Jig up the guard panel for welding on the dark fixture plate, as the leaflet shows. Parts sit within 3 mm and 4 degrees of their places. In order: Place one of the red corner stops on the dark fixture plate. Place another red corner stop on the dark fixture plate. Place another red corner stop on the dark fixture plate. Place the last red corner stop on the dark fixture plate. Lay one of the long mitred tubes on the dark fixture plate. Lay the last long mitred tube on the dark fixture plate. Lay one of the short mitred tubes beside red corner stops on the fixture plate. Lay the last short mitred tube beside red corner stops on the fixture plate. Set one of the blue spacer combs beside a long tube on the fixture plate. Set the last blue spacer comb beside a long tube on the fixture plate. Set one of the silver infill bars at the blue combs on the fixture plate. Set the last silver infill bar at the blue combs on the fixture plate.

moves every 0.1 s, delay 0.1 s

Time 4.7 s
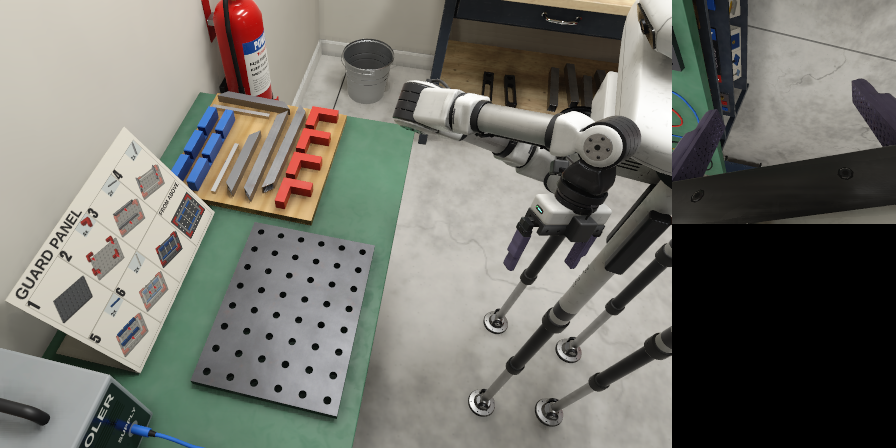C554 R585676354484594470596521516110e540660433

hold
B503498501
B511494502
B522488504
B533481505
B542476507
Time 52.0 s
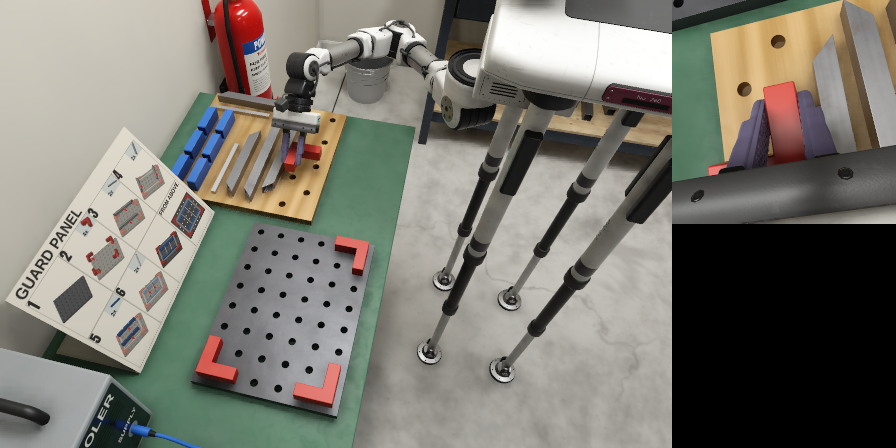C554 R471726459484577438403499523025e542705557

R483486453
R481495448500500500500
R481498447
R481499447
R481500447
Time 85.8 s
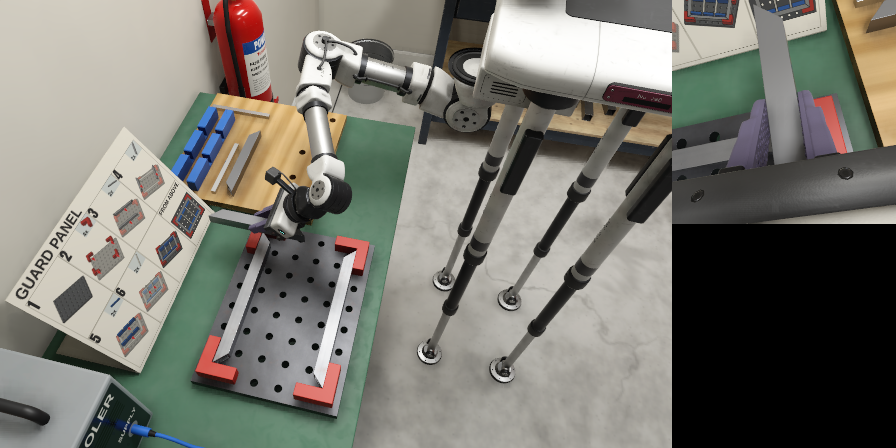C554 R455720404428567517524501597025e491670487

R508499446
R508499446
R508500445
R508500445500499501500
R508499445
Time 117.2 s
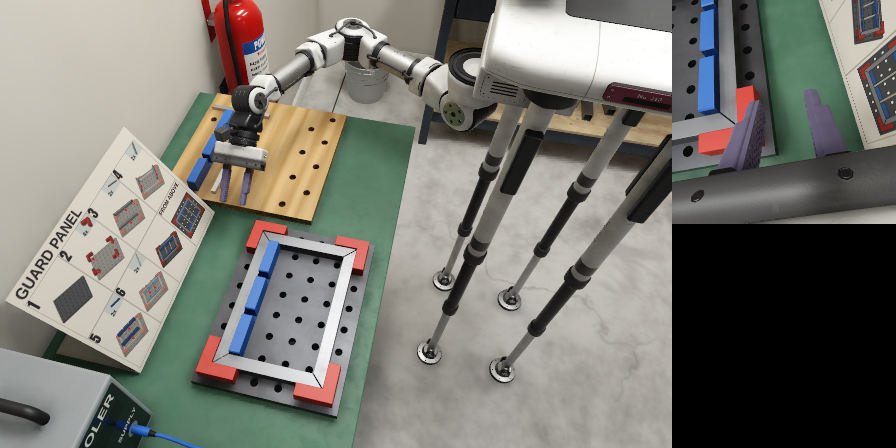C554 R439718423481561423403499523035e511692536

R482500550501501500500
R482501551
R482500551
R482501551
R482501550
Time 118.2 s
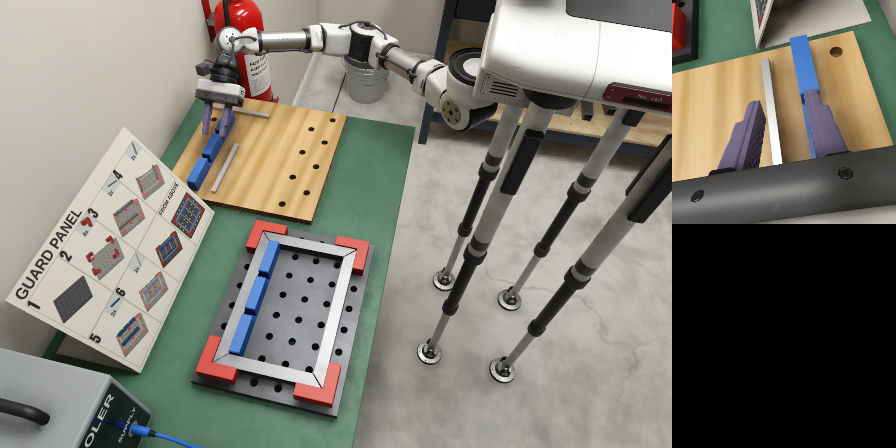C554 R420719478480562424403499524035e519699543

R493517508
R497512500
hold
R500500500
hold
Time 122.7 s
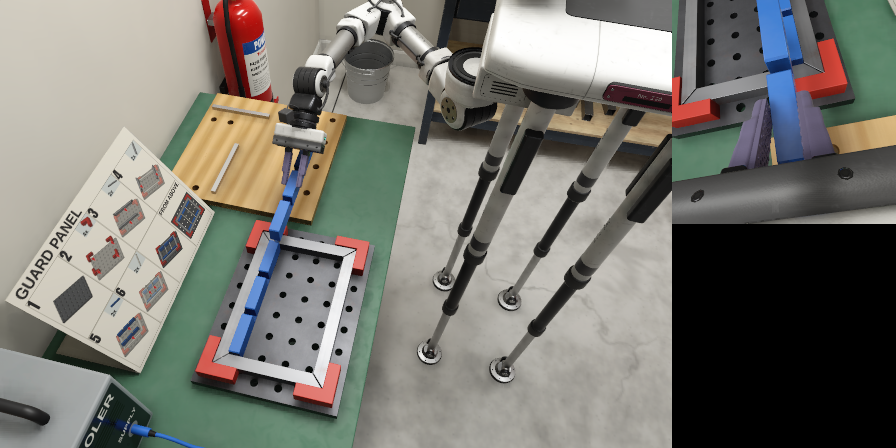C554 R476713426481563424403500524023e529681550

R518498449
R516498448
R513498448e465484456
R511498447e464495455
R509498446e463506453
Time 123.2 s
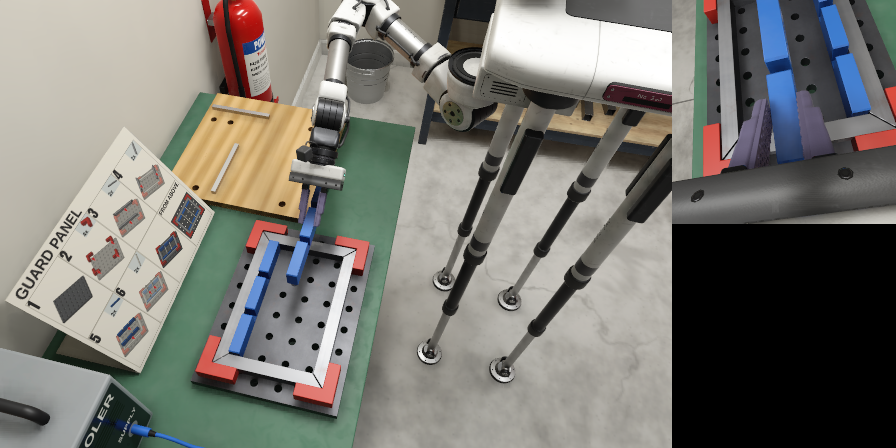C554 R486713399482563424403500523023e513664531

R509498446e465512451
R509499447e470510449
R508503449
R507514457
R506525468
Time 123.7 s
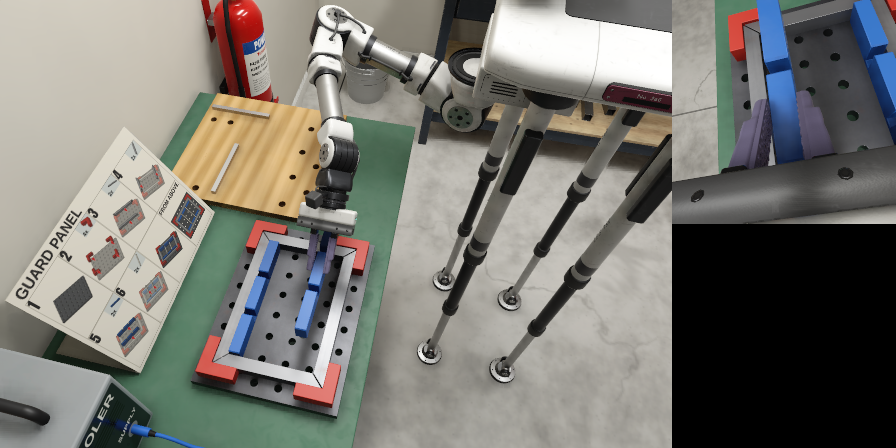C554 R491714370482563424403500523023e496667505

R502527483500500500500
R500521494
R499510499
R500502500
hold
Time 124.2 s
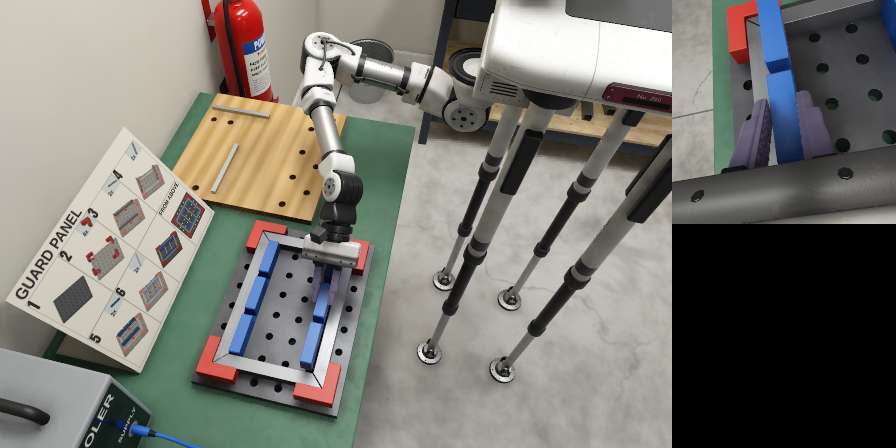C554 R493725361482563424403500523023e491676495

hold
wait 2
R500500500499500500500
R500501501
R500502501
R500502501
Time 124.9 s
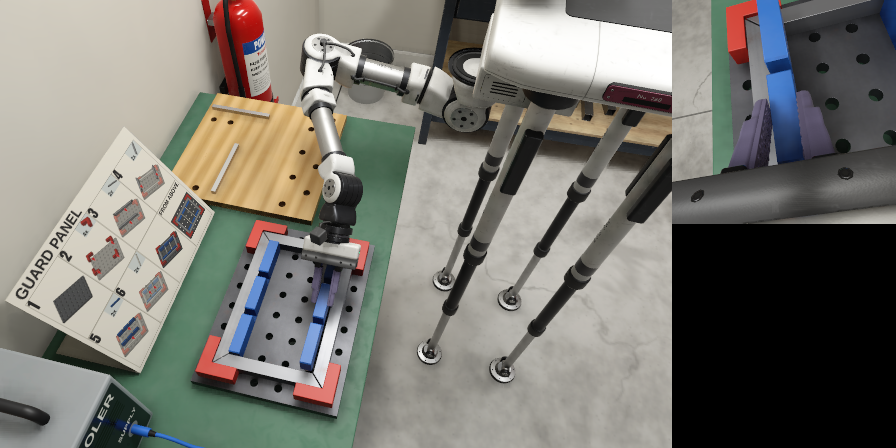C554 R493726361482562424403500523023e491677495

R500503500
R500503500
R501503500
R502502500
R502503500
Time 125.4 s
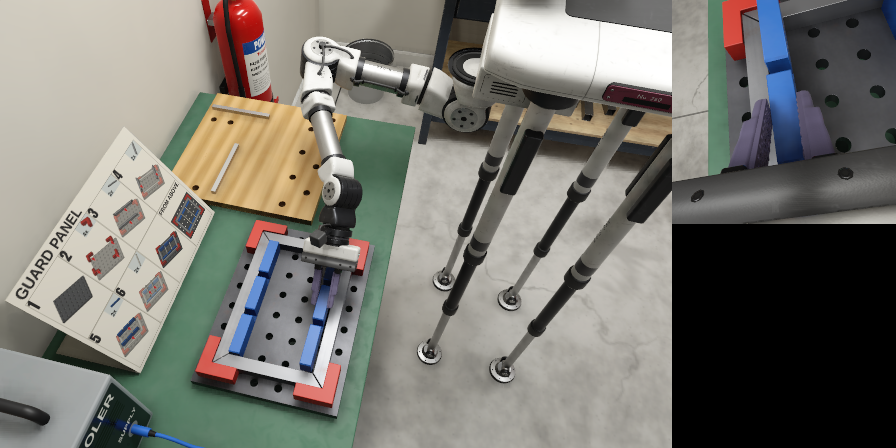C554 R492728361482562424403500523023e490679495

R500504501
R500504501
R500504501
R500505500
R500505500e500500499
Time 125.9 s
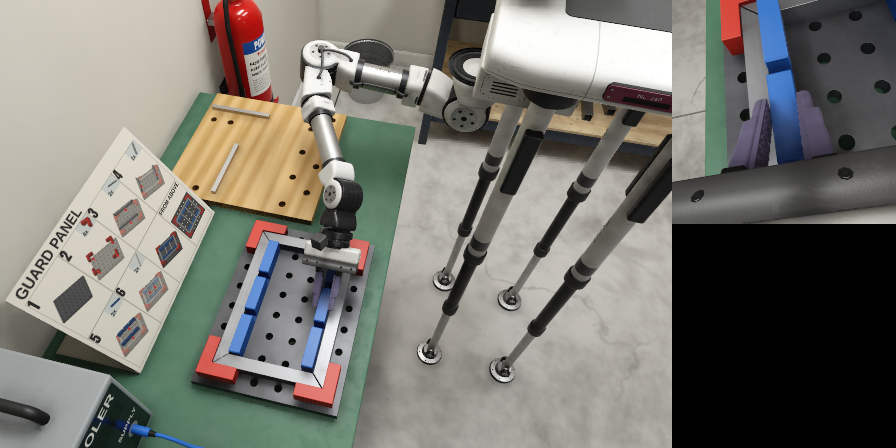C554 R493731361483562424403500523023e490682495

R500504501e500501500
R500504501
hold
R500500500
hold
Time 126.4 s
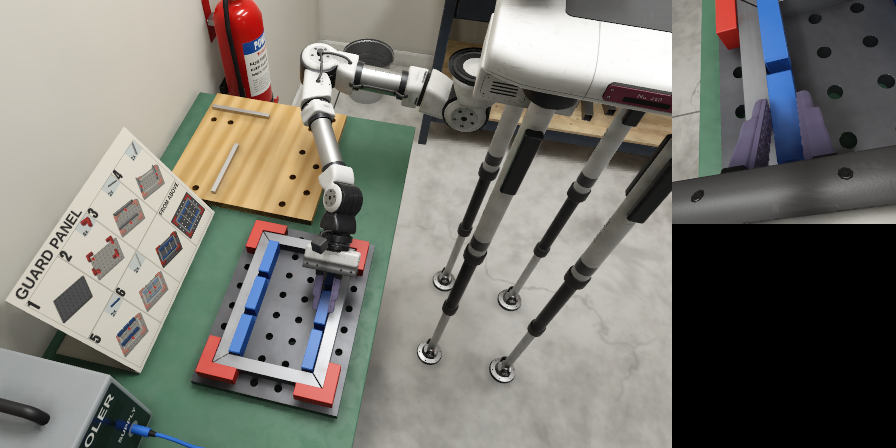C554 R493734361482562424403500523023e490683495

hold
R500499501
hold
hold
R500499500
hold
hold
R500499501
hold
R500500500500500500515
R500500500500500500512
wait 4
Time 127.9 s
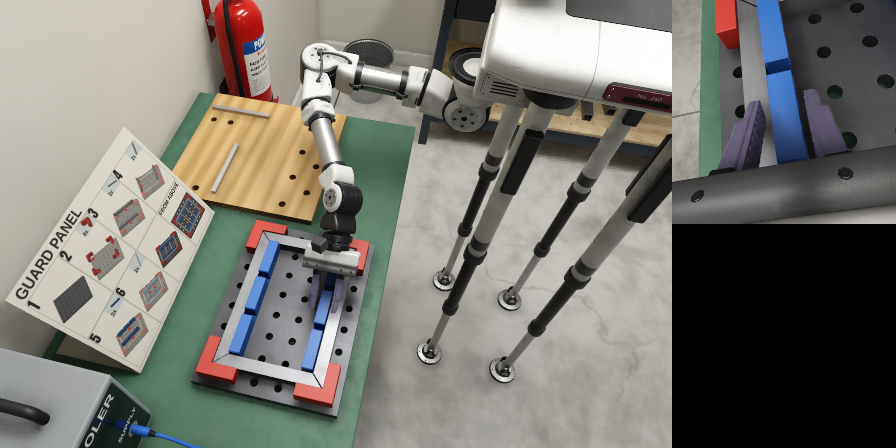C554 R493734362482562424403500523035e490683495

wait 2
R500492502500500499495
R500483505
R498473512
R494468520e512469522
R485474531
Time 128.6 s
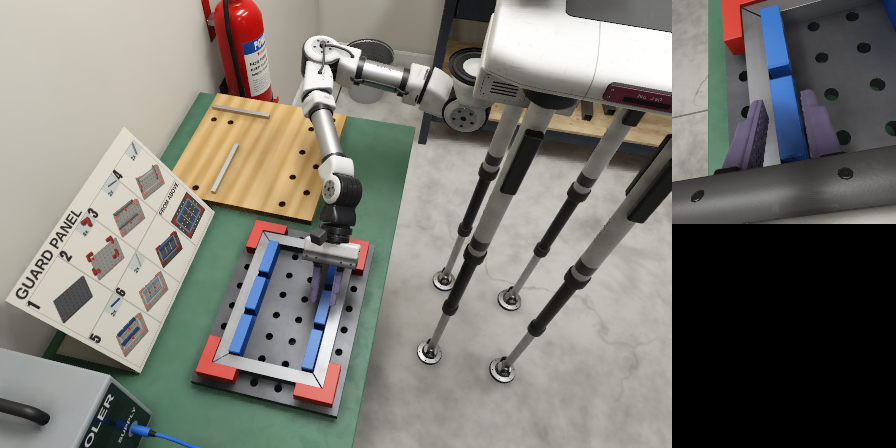C554 R493727364483562424403501523030e491678498

R478485540
R473494545501500500500
R473498545
R473500545501500500500
R472500545501500500500
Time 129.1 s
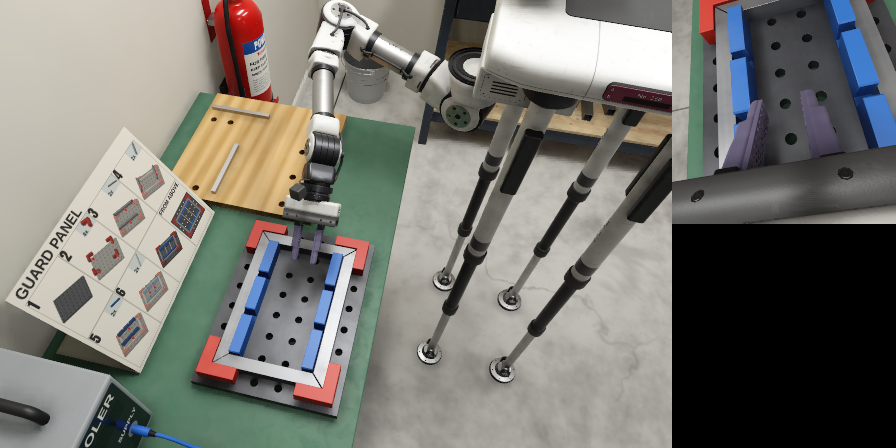C554 R481719385482563424403500523030e502669518

R471500545
R472500545501500500500
R473501545502500500500
R473500545
R472500545
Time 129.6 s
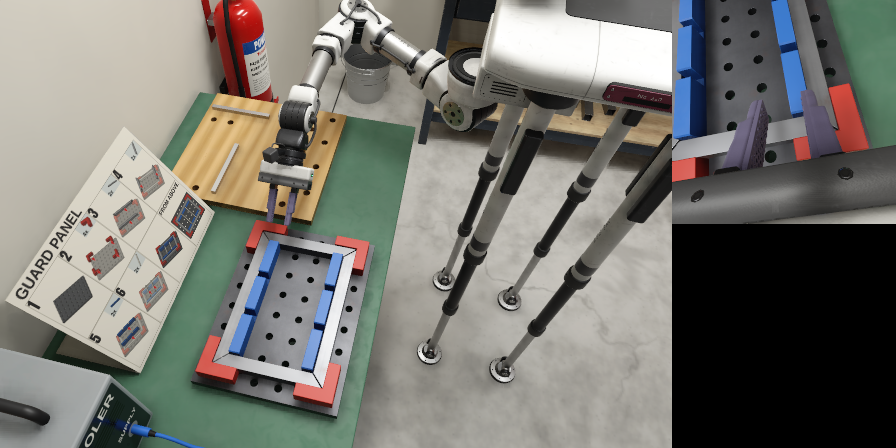C554 R466719409482564426403500524030e513678536

R472500545501500499500
R472501545502500499500
R472501545
R472501544501500500500
R472500545501500500500
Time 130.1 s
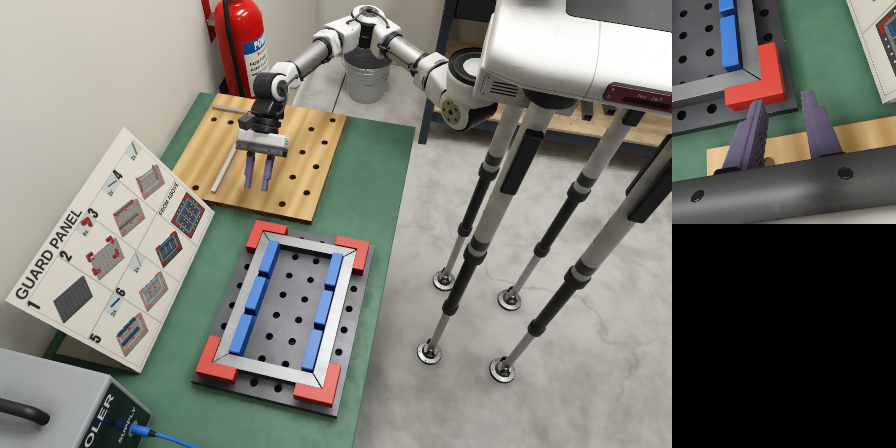C554 R451719433482566427403500524030e521689545

R472500545502500500500
R472501545
R472501544501501500500
R472503543501501500500
R475513536
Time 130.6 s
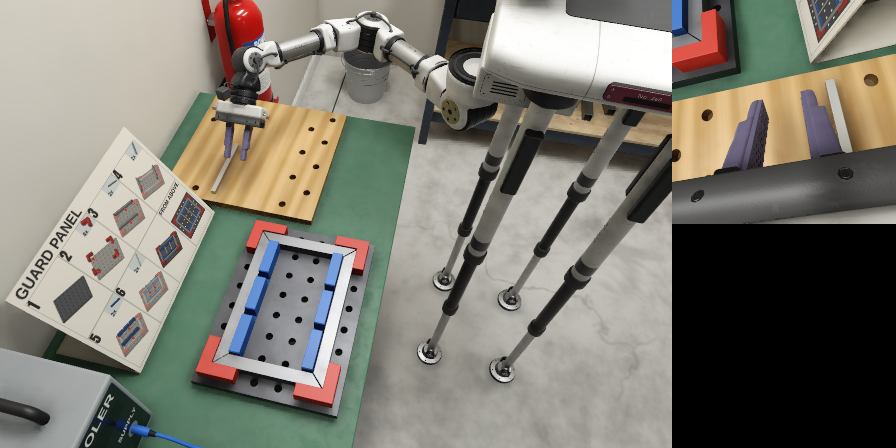C554 R436719458482567428403499524030e523694547

R479523526
R487525513
R494520503
R498511498
hold
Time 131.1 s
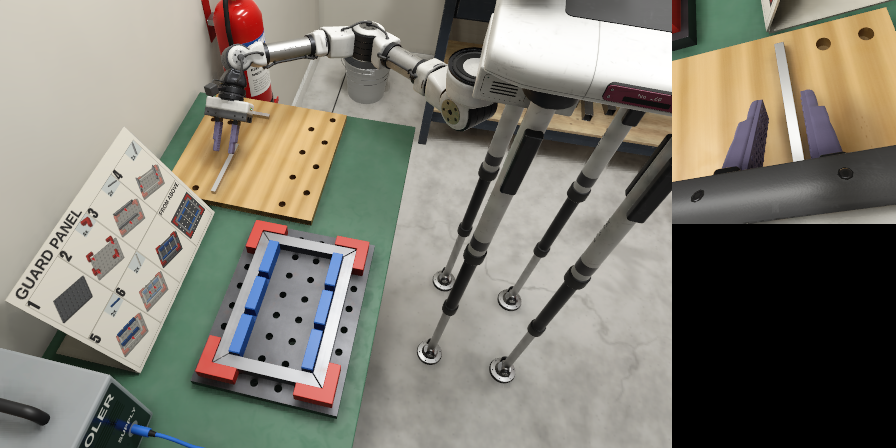C554 R427728469482568429403499524030e521700545

hold
hold
R500506498
R500512496
R499516495
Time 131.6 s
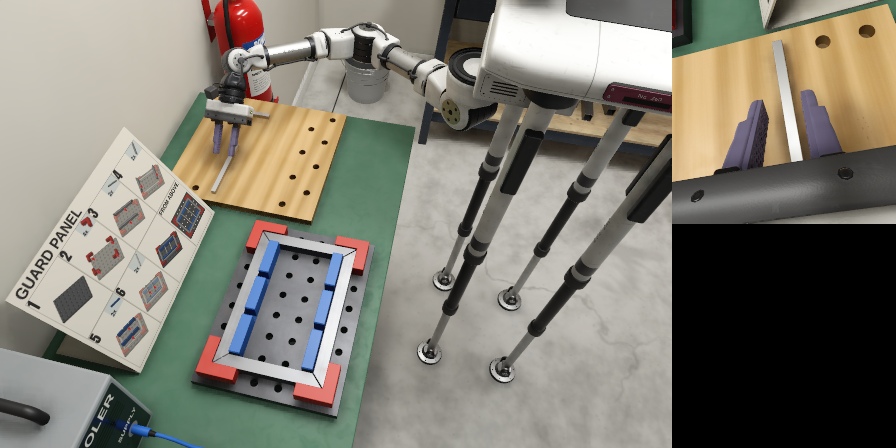C554 R426730469481568429403499525030e521701545

R498517494
R499516495
R499514496501500500500
R500508497
hold
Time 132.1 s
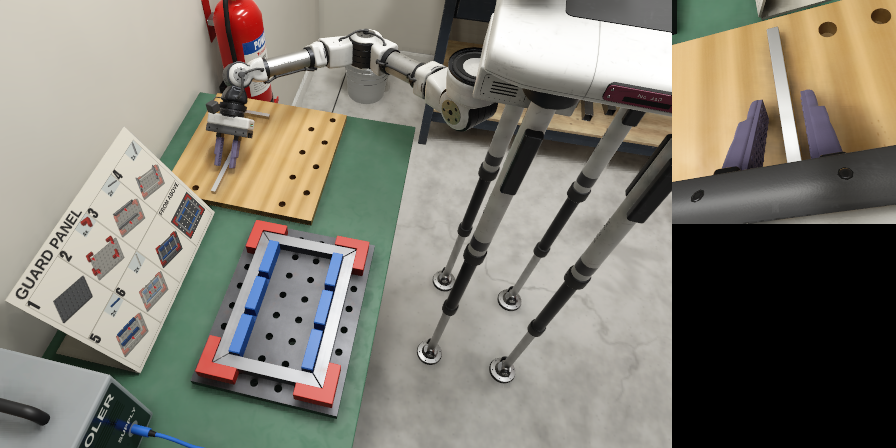C554 R426739466481568429403499525030e520705543

R500500500
R499500501500500500470
hold
hold
hold
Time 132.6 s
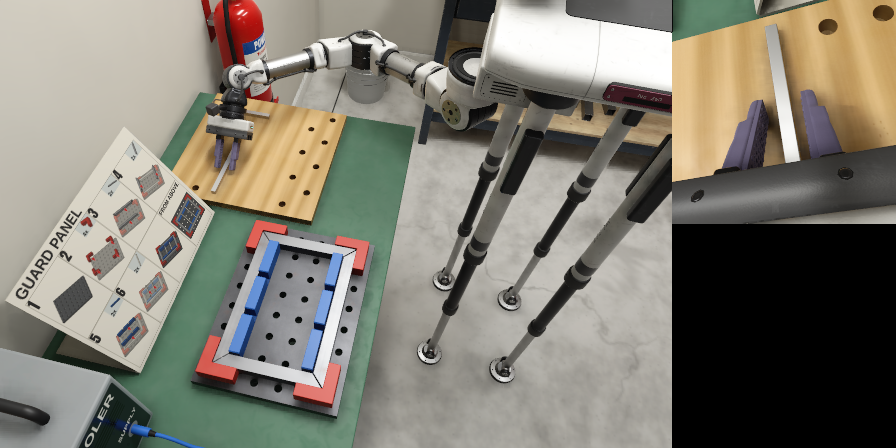C554 R426739466481568429403499525030e520705543

hold
hold
hold
hold
R500491500
R500480500
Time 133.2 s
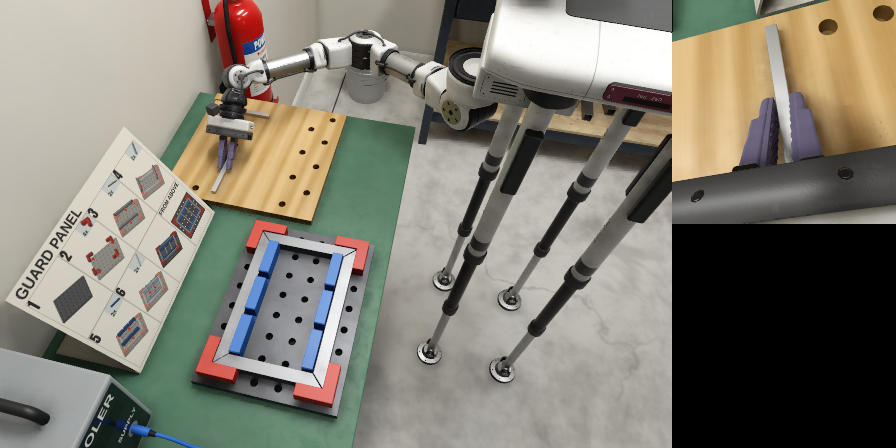C554 R426739466482568429403499525011e520705543

R502466498
R504458493500502500500
R510460481500506500500
R517469470500511500500
R519482465500515500500
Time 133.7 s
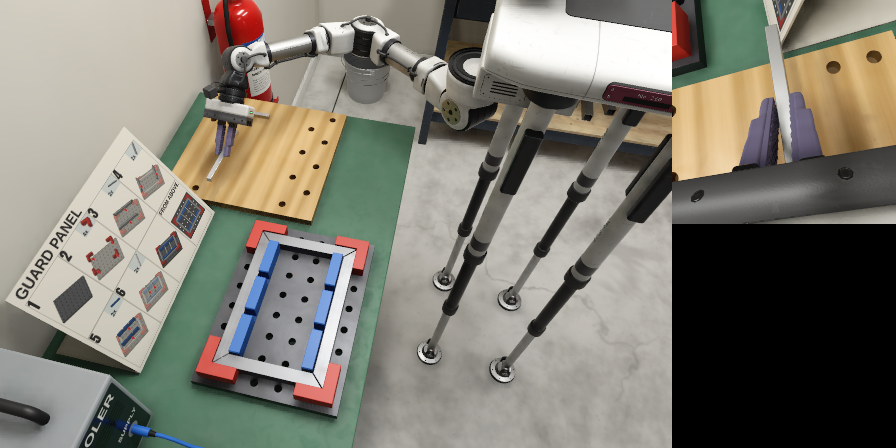C554 R429721460477569431405499530011e520695544

R519493465499518500500
R518499467499519500500
R518499468500519500500
R518499469500519500500
R518499469500519500500e494462483
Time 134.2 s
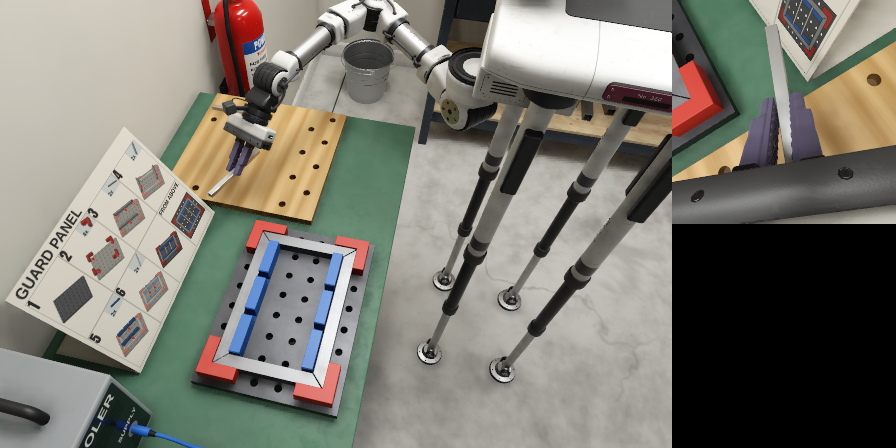C554 R439719442456568442420499560011e524676545

R518499469499519500500e486491485
R517499469499520500500e478504482
R516498469499520500500
R517499468499520500500
R517499468499519500500
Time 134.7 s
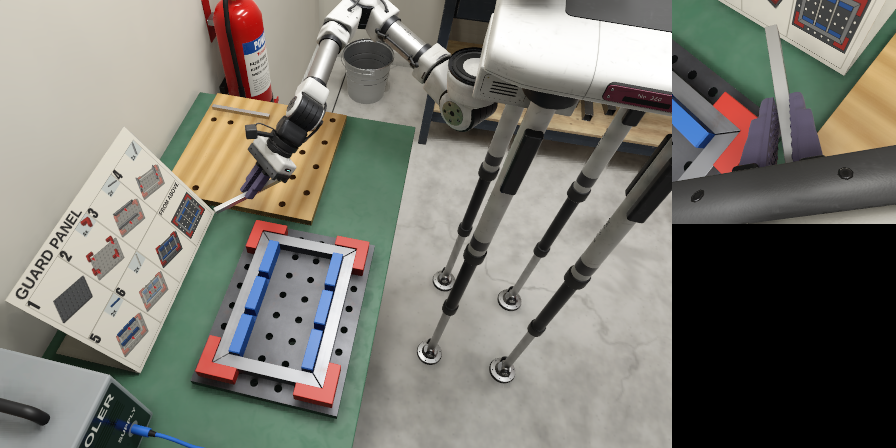C554 R449719425439568460445500584011e515667535

R518499469500519500500
R518499469500519500500
R519500469500519500500e469507446
R518500469500519500500e471511443
R518501469500519499500e478502438
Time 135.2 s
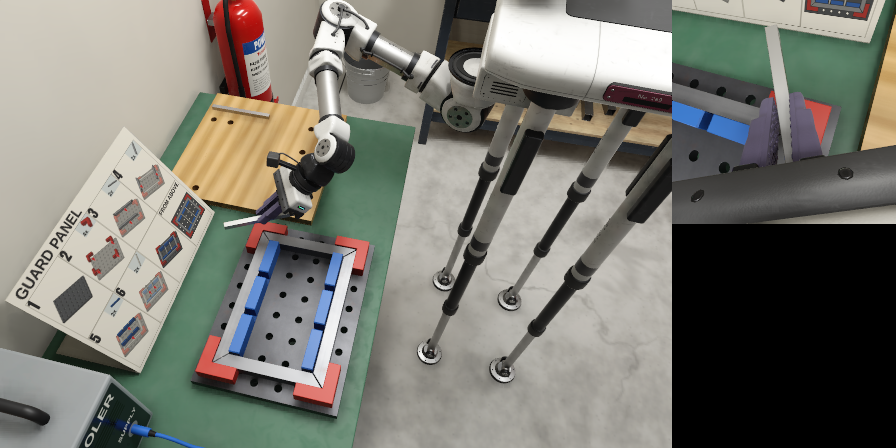C554 R458719408429568483478501597011e499665511

R519500468500519500500e484497435
R520500468500519500500e490496434
R522500465500518500500e496494431
R523501461500517500500e500498431
R523508461500512500500e502507439
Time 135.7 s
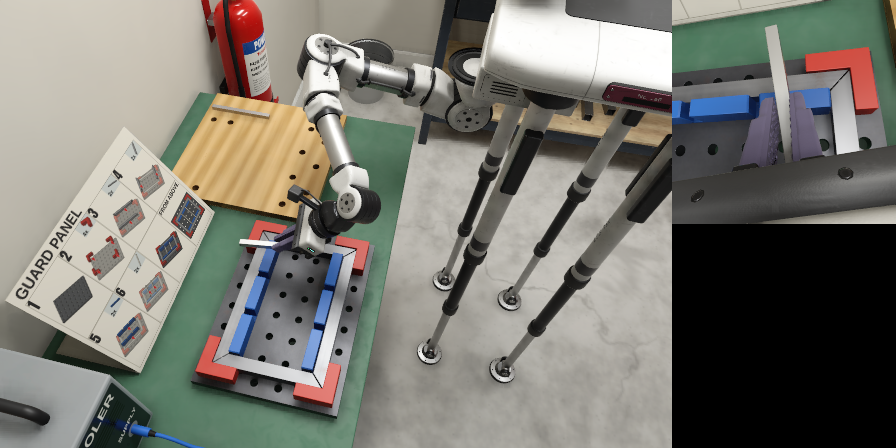C554 R469719390428568508512501599011e491665476

R520517467500507500500e503513452
R512521480500503500500e502512471
R505519492e502503487
R501512499e501499497
Re500499500
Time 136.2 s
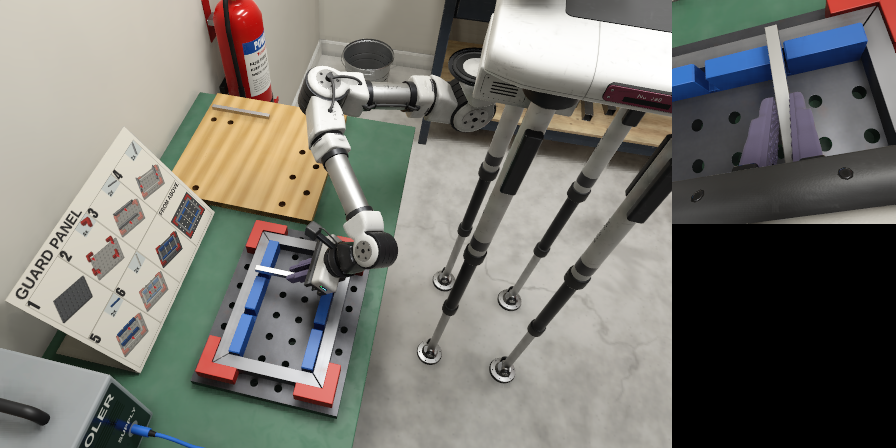C554 R476728378429569516522501597011e492669454

hold
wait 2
R500501501
R500502501
R500503500
R500504500
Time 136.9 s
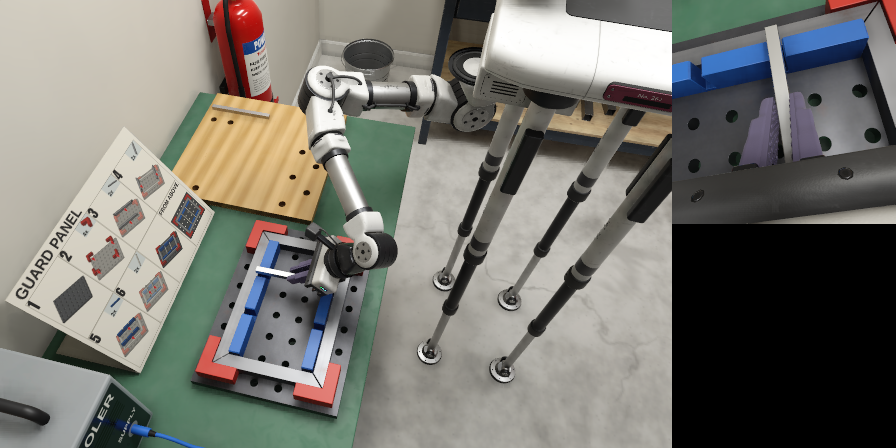C554 R476729379429569515522501598011e492669454

R500505500
R500506500
R500506500
R500505500
R501505500
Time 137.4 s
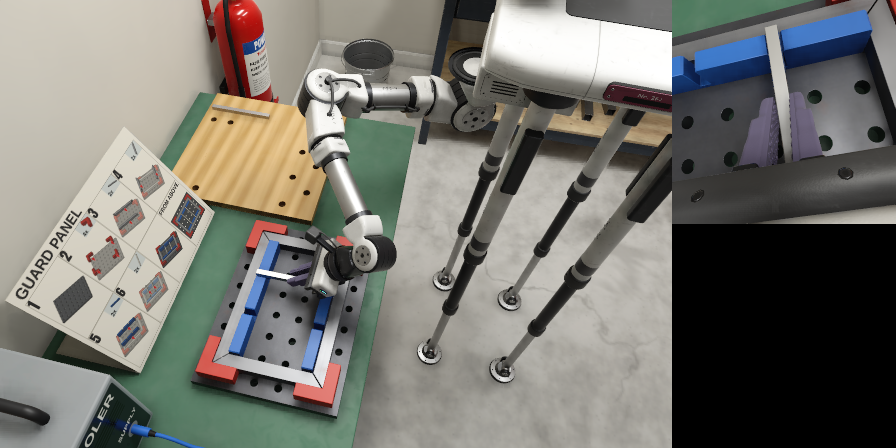C554 R475732379429569515522501598011e492671454

R501505500
R500505500
R500505500
R500506500
R500506500
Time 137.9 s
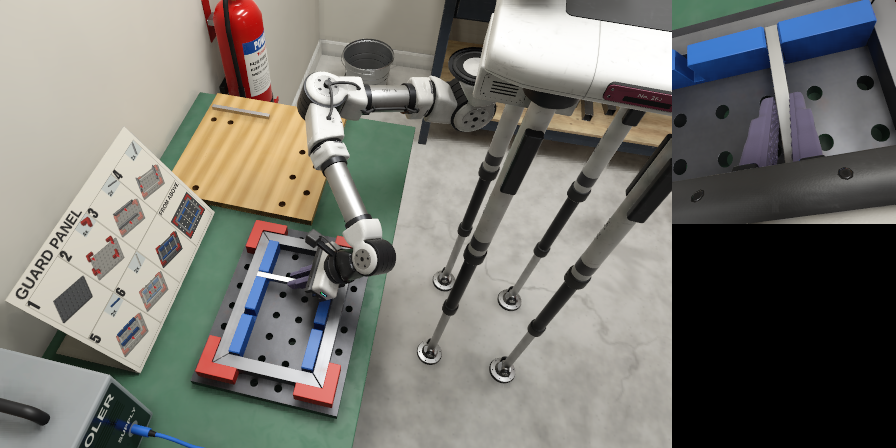C554 R476735379429569515522501598011e492672454

R500505500
R500505500
R500505500
R500505500
hold
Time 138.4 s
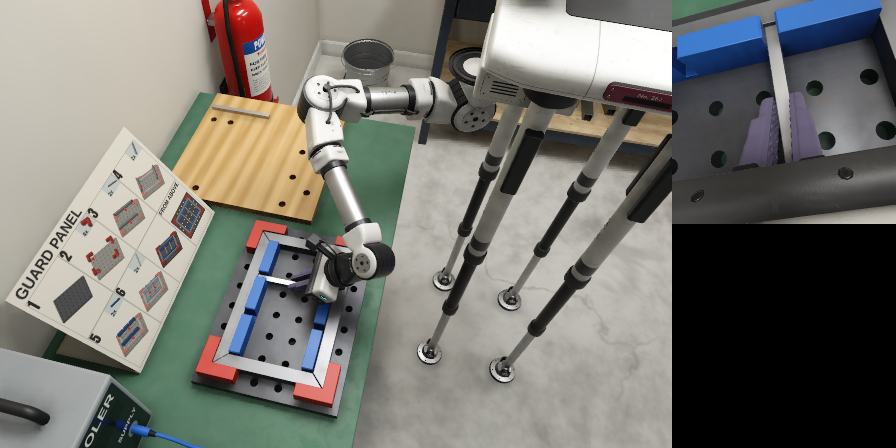C554 R475738379429569515522501598011e491674453

hold
R500501500500500500515
R500501500500500500512
hold
hold
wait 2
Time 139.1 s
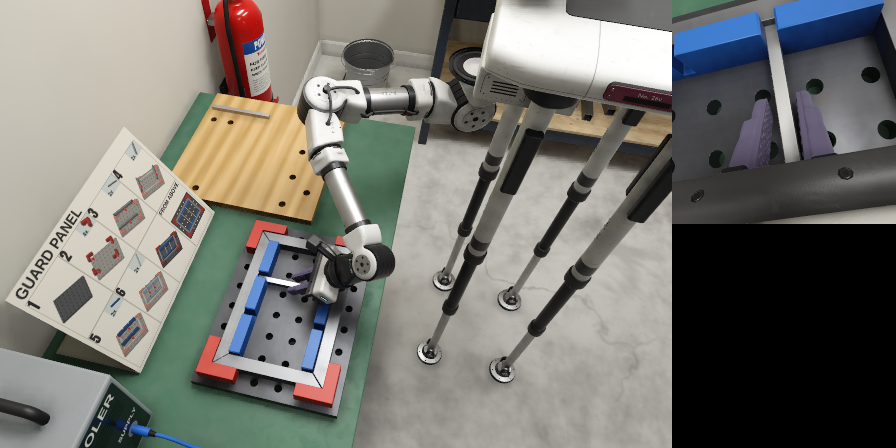C554 R475739379429569515522501598023e491674453

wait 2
R502491500
R503481499500500500507
R504467500
R504460505
R499463520
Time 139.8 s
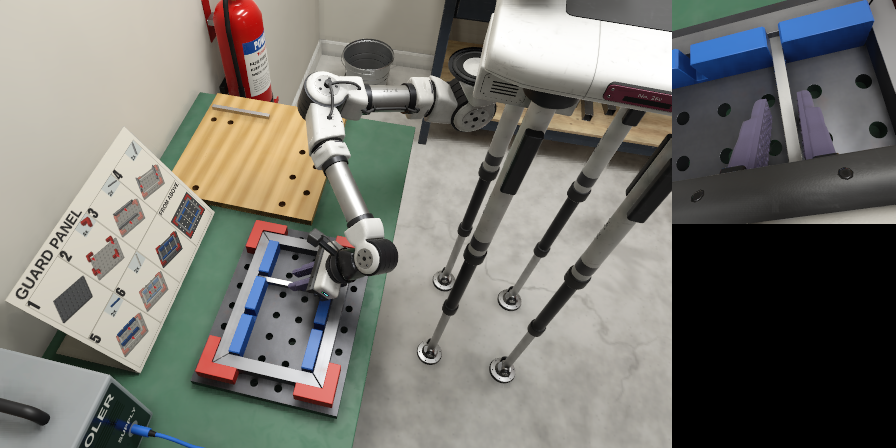C554 R477731379429569515522501598025e492670454

R493474537
R487486548500501500500
R484495551
R484500552
R484500552
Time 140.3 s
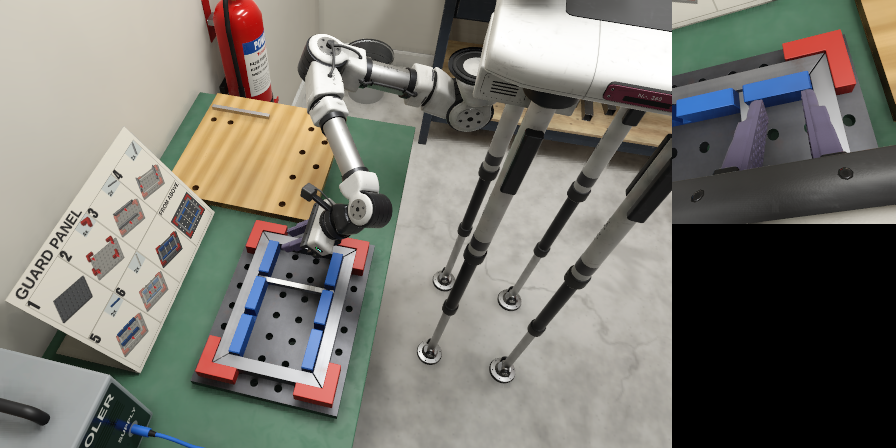C554 R473719398429568516522501597030e492662475

R484500553
R484500553
R483500553
R483500552
R484500552e521516554
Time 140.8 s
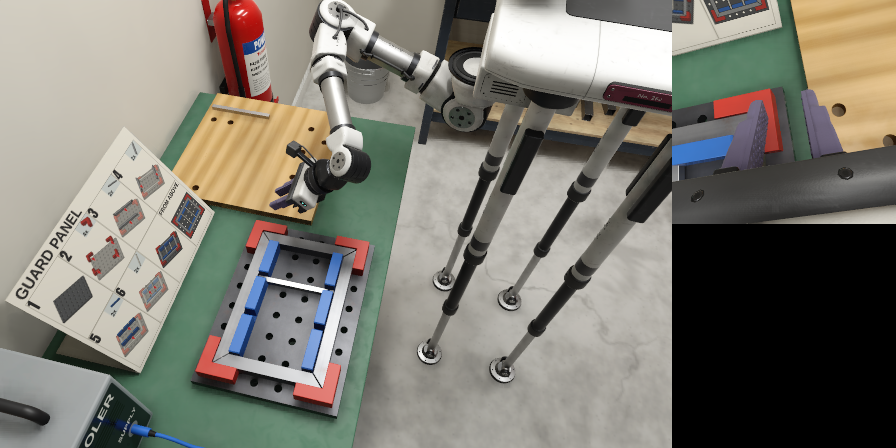C554 R464719426429568516522501597030e499660505

R484500553e524521554
R484500553e530512550
R484499553500501501500
R484500552
R484500552
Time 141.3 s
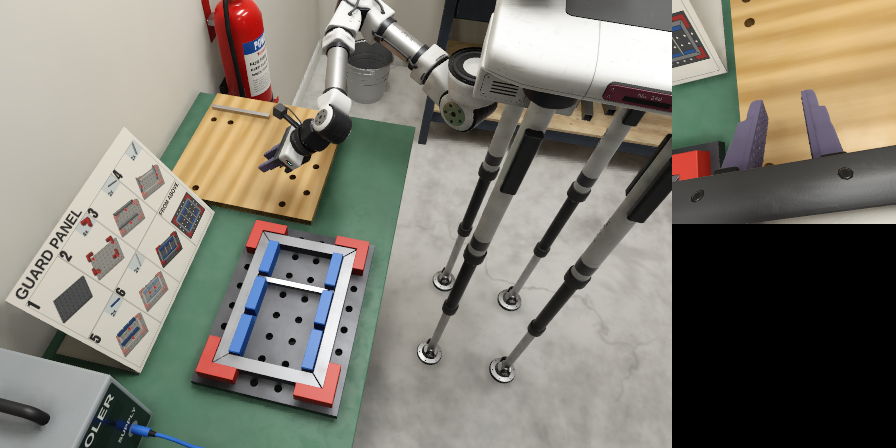C554 R455719454429568516523501597030e514666533

R483500553
R484500553
R484500552
R484500552e535503520
R484501553
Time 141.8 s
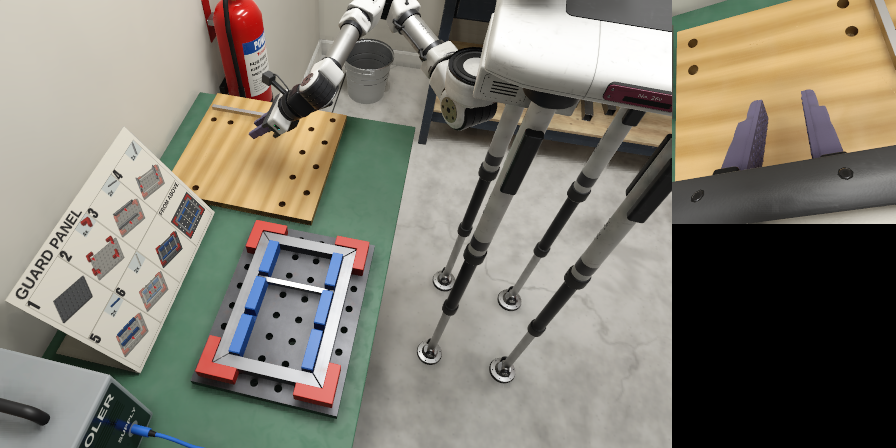C554 R446719482428568516523501597030e534670550

R484500553
R484501553
R484504551
R484513544
R485522535
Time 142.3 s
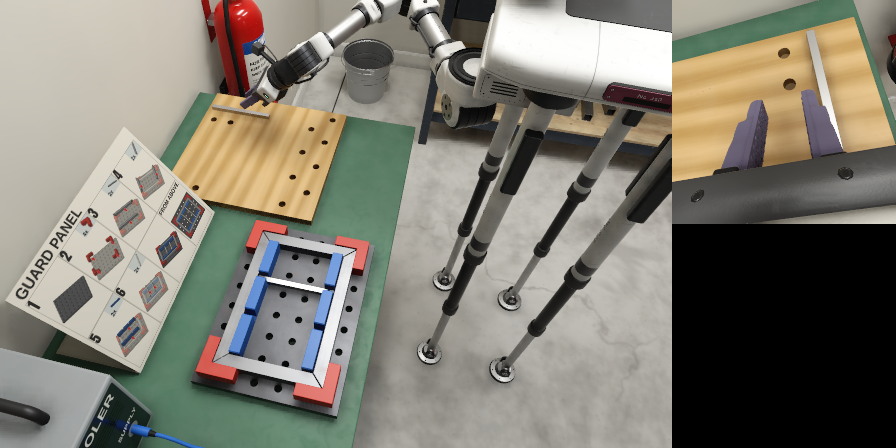C554 R438720511428568516523501597030e549673558

R489524521
R493521509e496510500
R497512502
hold
hold
